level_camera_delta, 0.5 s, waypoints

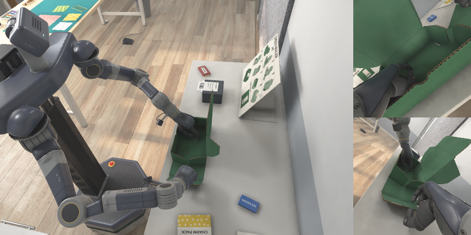R -41 924 475, 9 98 18, 44 -20 88, 11, tips 19 25 103, 18 57 108, 6 43 74, -10 40 66, -21 39 60. L -25 970 752, 7 100 -3, -94 8 32, 0, tips 33 -78 94, 29 -112 120, 5 -40 64, -10 -38 59, -22 -37 55. Base. Camera 973, -6 74 67, 100 8 0

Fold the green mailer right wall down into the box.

R503512503497499503495t498502502i501494498m500500498r500500498l500500498 L494516499504502508500t500500500i500527506m500500500r500501500l500500501 B500500500
